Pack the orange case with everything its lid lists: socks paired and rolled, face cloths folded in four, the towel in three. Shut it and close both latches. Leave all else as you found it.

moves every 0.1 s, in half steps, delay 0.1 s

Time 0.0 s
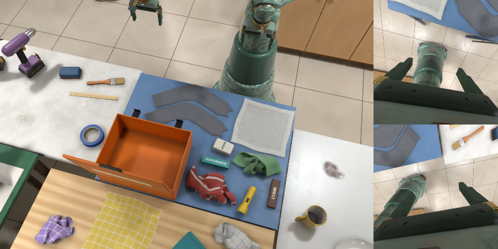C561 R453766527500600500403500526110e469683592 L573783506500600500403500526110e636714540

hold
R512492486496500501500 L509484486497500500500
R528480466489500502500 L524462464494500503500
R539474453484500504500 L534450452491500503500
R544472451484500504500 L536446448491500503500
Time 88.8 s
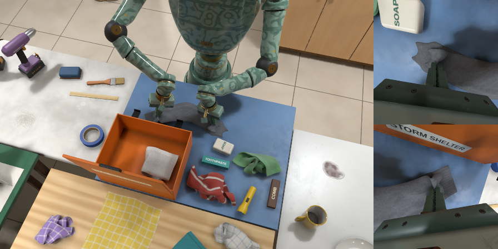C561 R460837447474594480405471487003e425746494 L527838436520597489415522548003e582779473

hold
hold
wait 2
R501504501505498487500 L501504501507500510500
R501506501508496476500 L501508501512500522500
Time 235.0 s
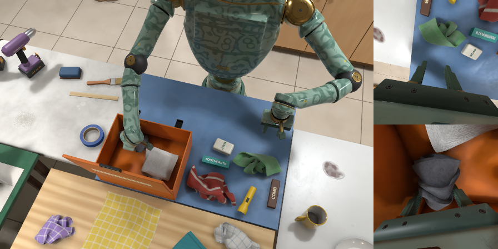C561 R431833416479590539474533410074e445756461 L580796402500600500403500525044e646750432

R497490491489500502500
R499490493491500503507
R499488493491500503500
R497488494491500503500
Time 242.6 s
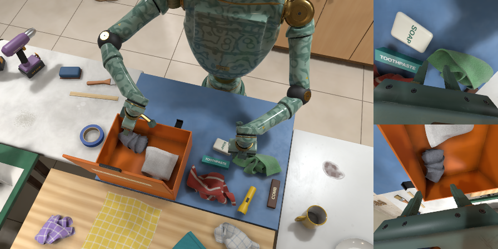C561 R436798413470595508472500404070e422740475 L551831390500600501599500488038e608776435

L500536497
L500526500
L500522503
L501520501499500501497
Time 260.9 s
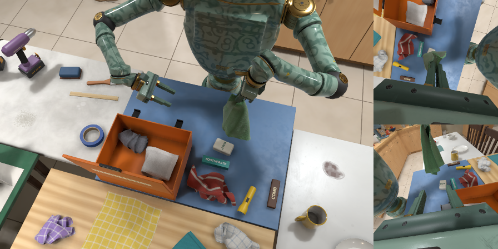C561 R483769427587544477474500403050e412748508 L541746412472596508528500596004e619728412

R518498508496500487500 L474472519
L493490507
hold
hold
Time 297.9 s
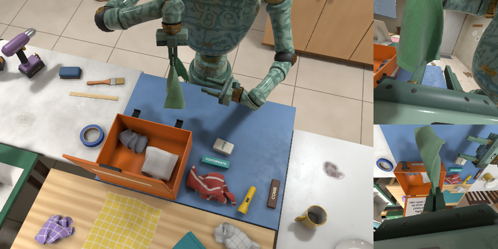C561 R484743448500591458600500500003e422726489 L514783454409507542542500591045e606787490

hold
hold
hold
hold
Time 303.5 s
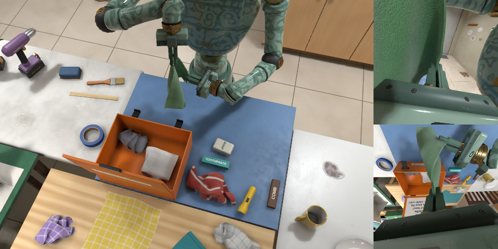C561 R485743448500591458600500500003e422726489 L493782464413507548548500588003e592789489

hold
hold
hold
hold
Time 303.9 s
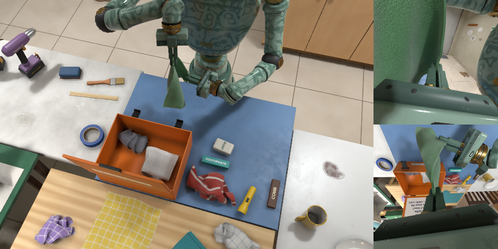C561 R485743448500591458600500500003e422726489 L493782464413507548548500588003e592789489

hold
hold
hold
hold
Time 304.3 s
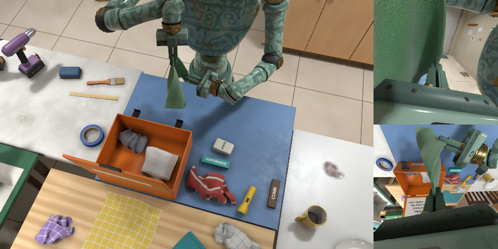C561 R485743448500591458600500500003e422726489 L493782464413507548548500588003e592789489

hold
hold
hold
hold
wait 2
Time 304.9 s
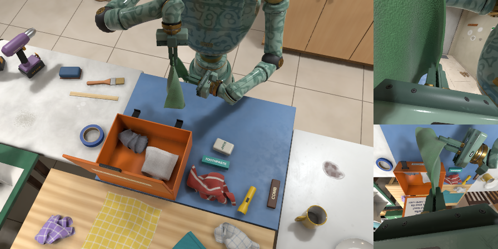C561 R485743448500591458600500500003e422726489 L493782464413507548548500588003e592789489

hold
hold
R494500505503510500500 L506498497496498493500
R487500507507522499500 L512496495492498488500
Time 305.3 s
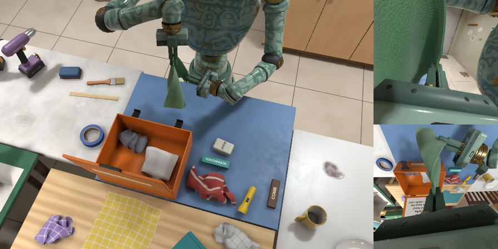C561 R484744448500591458600500499003e422726489 L494782464413507548548500588003e592789489

R484500506507526499500 L513496496492498486500
R483500508507528499500 L513498496492496483500e515494489
R484500509509528497500 L513496493491496484500e515494489
R486500508509528497500 L513496493492498486500e518490484
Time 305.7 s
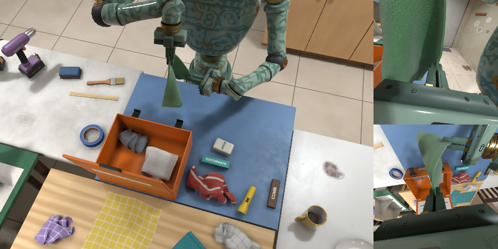C561 R481744450493593464598499479003e420719490 L496781463413521545546500589003e595788486

R484500506508528500500 L513496496492498486500
R484500506508528500500 L514496495492496486500
R487502509507528496500 L514496495494496484500
R488506511506528495500 L513496496494496484500
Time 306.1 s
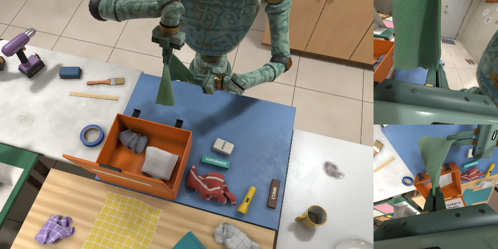C561 R478744451487595472591500458003e419712491 L500781462415533541544500590003e599785483

R488506511507528496500 L510496496492498486500
R488506511507528496500 L513496496492498486500
R488506511507526496500e494496505 L514494495494496484500
R488508511507526496500 L514496495494496484500
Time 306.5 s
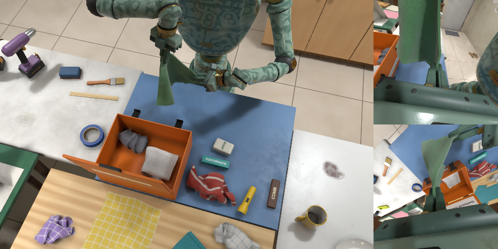C561 R475746454486597480580499440003e418708492 L502780460419545537542500591003e602782478

R488508511506528495500 L513496496494496484500
R488506511506528495500 L513496496494496484500
R491508514506528495500 L513496499494498484500
R494512514504528496500 L513496499494498484500
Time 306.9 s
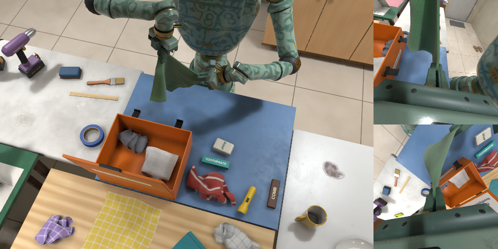C561 R472748456486598488566500425003e416708494 L505779459424557532539500592003e605777474

R494514514503528494500 L513498499494498484500
R494516514504526493500 L513498499494496484500
R492516515504526493500 L513496499494496484500
R492514515504528493500 L513496499494496484500
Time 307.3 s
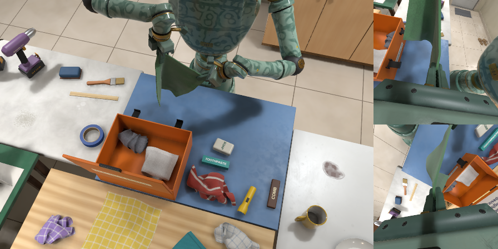C561 R471751459489599493549500413003e414707496 L508779459431567528537500593003e607772470

R494514514504528493500 L514496501494498484500
R494514514504526493500 L514496501494498484500
R495518515503528492500 L511498500495496483500
R498520515500528492500 L511500503495496483500
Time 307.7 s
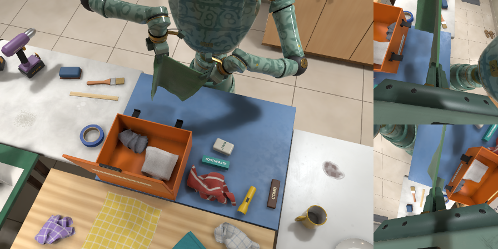C561 R469755462494600498530500404003e411708499 L511778459439576523535500594003e608767465

R498522515500528492500 L511498503494496484500
R498522518502526493500 L511498503494496484500
R498522518502526493500e484522515 L511500503495498483500e491482481
R499520517500528492500 L513500505495498483500
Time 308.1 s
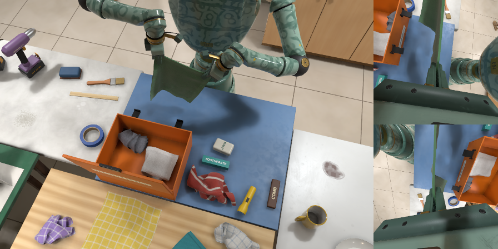C561 R469760465499600500509500400003e408711502 L513778459449584518533500595003e607762461

R498522515500528492500 L513498505495496483500
R498524518500526492500 L514498503494496481500
R501536524499524490500 L515498508492496477500
R503548530499522487500 L518498511491494470500
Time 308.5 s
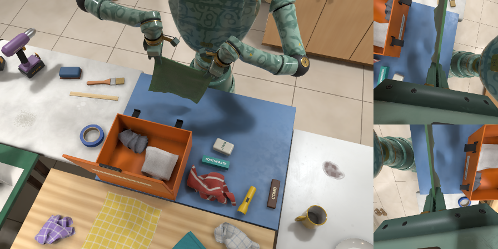C561 R469766469506600499488500401003e404716506 L516778460461591513530500595003e605757456

R502552534498520486500 L519500512490494466500
R502548534498518486500 L518500511491494467500
R501530521497510491500 L514498506494496479500
R498510507
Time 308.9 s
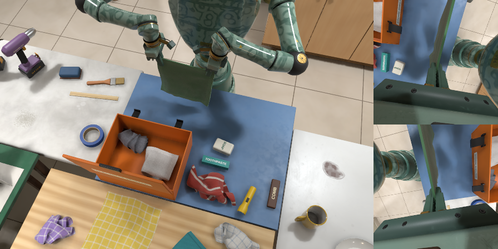C561 R470777476517598496474501403003e399725514 L519777463481598505526500597003e599745449

hold
hold
hold
hold
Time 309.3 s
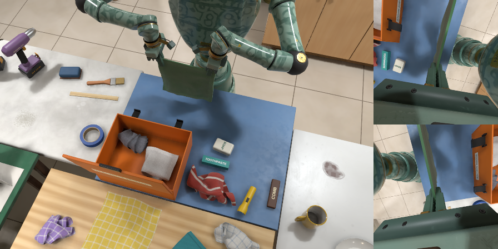C561 R470777476518598496474500403003e399726515 L520777463482598504526500597003e598743449

hold
hold
hold
hold
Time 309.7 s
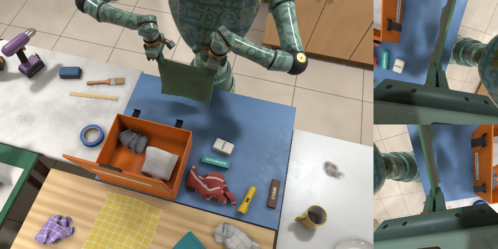C561 R470777476518598496474500403003e398726515 L520777463482598504526500597003e598743449

hold
hold
hold
hold
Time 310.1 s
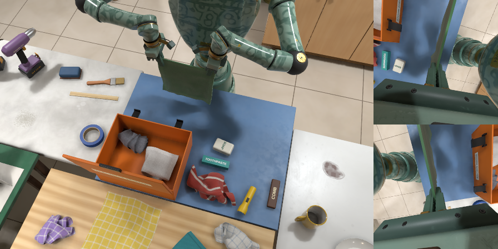C561 R470777476518598496474500403003e398726515 L520777463482598504526500597003e598743449

hold
hold
hold
hold
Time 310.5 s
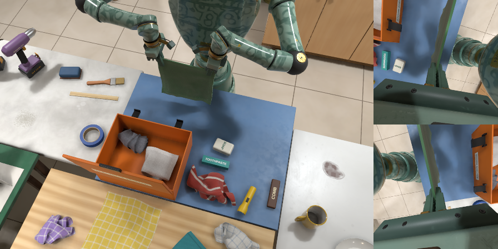C561 R470777476518598496474500403003e398726515 L519777463482598504526500597003e598743449

hold
hold
hold
hold
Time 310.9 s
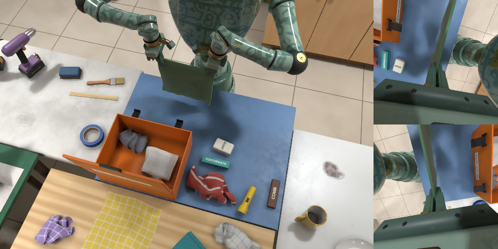C561 R470777476518598496474500403003e398726515 L519777463482598504526500597003e598743449

hold
hold
hold
hold
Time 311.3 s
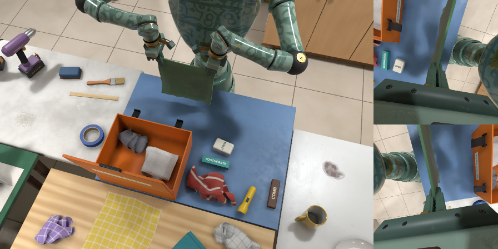C561 R470777476518598496474500403003e398726515 L519777463482598504526500597003e598743449

hold
hold
hold
hold
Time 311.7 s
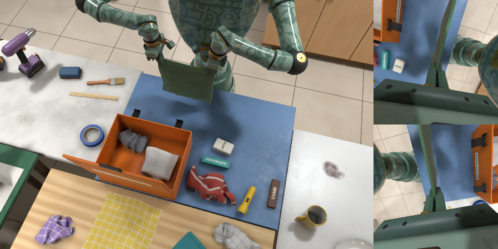C561 R470777476518598496474500403003e398726515 L519777463482598504526500597003e598743449

hold
hold
hold
hold
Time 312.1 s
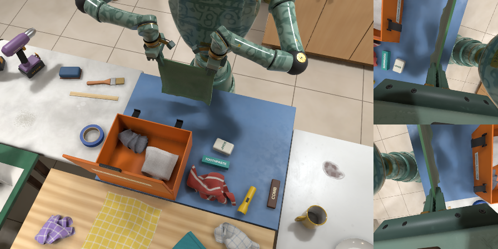C561 R470777476518598496474500403003e398726515 L519777463482598504526500597003e598743449

hold
hold
hold
hold
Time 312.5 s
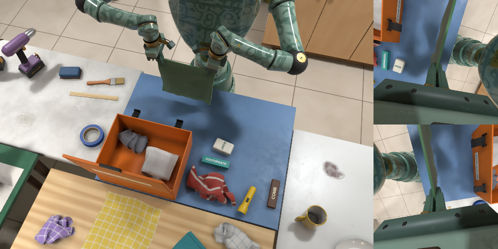C561 R470777476518598496474500403003e398726515 L519777463482598504526500597003e598743449

hold
hold
hold
hold
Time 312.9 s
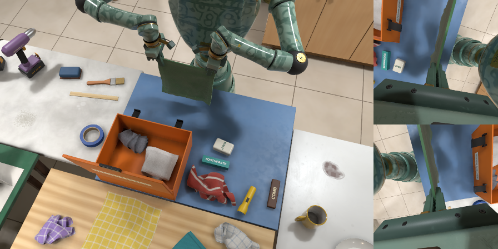C561 R470777476518598496474500403003e398726515 L519777463482598504526500597003e598743449

hold
hold
hold
R493504487 L501506486499500499500
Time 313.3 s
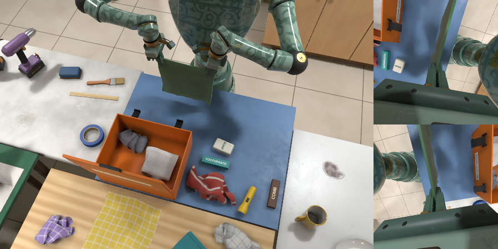C561 R470777476518598496474500403003e398726515 L519777463482598504526500597003e598743449

R490510474497500503500 L495512474496500498500
R490512468494500503500 L493514469e494518505
R490512468494500503500 L491512470494500500500
R491512470496500504500 L491512470
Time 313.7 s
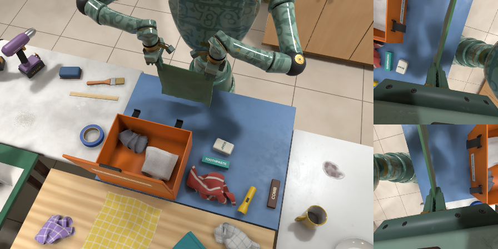C561 R469780471517598493474498403003e399728514 L518780457483598503526502597003e597745449

R494512470494500503500 L491514470496498501500
R493516469494500503500 L491518470494498503500
R490520468494500503500 L491520470493500501500
R491520470494498503500 L491520470
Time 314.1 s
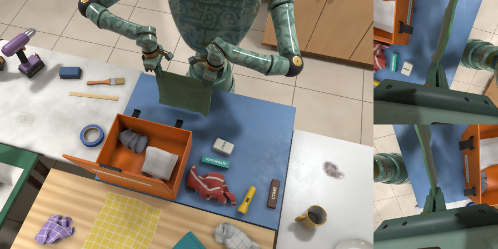C561 R468783464516598490474495404003e401730512 L516783451482598499525506597003e596749450

R491520473494500503500 L494522473496500501500
R495518488494500503500 L499518490494500503500
R503514509493500501500 L503514509491500503500
R505512517491500503500 L505514517491500503500
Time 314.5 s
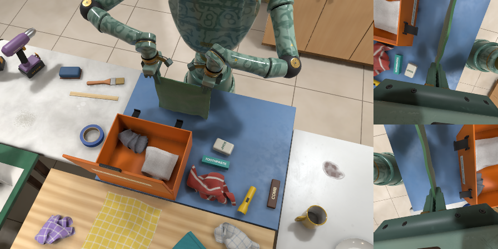C561 R467788460515598487474491404003e402733512 L515788447481598495526510596003e595752452

R504514519493500504500 L506516519493500501500
R506518521 L506518521
R506520524 L506520524e507522513
R505520526 L508522526
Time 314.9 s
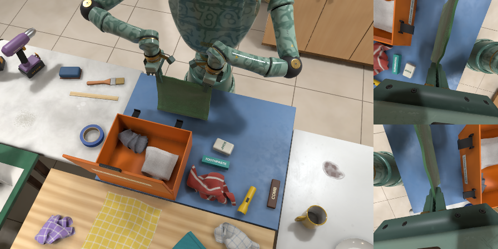C561 R468791464513598483474486404003e401736514 L516791451480598491526514596003e597755454

R506520527 L508522526
R506520527 L508522526
R506522527 L508522526
R508522526501500499500 L508522526503500500500
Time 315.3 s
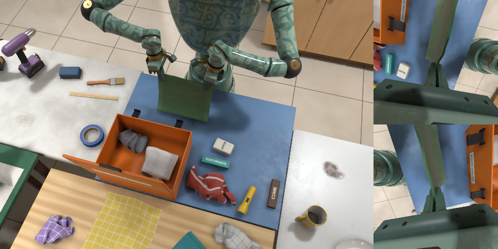C561 R469796470513598483474487404003e400738517 L517797457480598491526514596003e598760457

R507524529504500499500 L509524527504500499500
R506524527504500499500 L509524527506500497500
R506524527504500499500 L508524526506500497500
R506522527507500499500 L508524526504500499500
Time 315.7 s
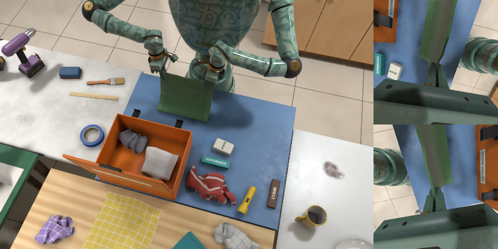C561 R471802476514598486474490404003e400741519 L519802463481598495526510596003e600763459

R506522527507500499500 L508522526504500499500
R508522526507500499500 L508522526509500497500
R506522524509500497500 L506522524510498496500
R505522523510500496500 L508522523510500496500
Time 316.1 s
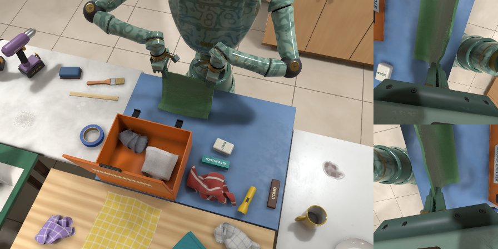C561 R473807482516598491474495403003e400744520 L520807469482598500526504597003e601766462

R505522523511500498500 L508522523509500497500
R506522524511500498500 L508522523511500498500
R506520521511502498500 L506522521513500496500e502516514
R502522511516502496500 L504522510516500496500
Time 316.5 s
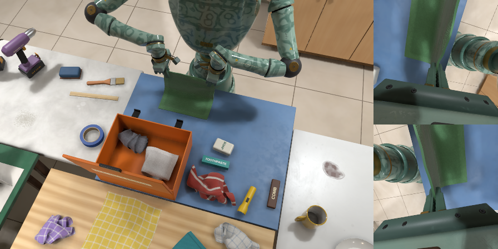C561 R474812487518598499474504403003e401747521 L522812474484598508526496597003e602769464

R500524500521500494500 L500524500521500494500
R497524494524500494500 L499524493524500494500
R496524493524500494500 L499524493524500494500
R496520490520500495500 L499522490520500495500
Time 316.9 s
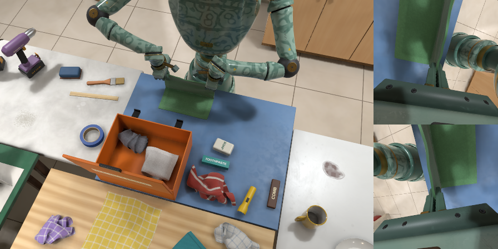C561 R474818486522596515474521406003e403748519 L522818474488596524525479595003e601770465

R496518484517500495500 L496518484517500495500
R496516481516500496500 L495516480514500495500
R494516481516500496500 L495516480514500495500
R494516481516500496500 L496516481516500496500
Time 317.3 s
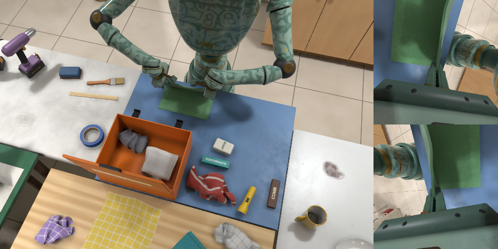C561 R473822483526593528476534409003e407750514 L521822470492593537524466591003e597771465

R495514483514500495500 L496514481514500495500
R496508490509500497500 L498508489509500497500
R499502499
hold
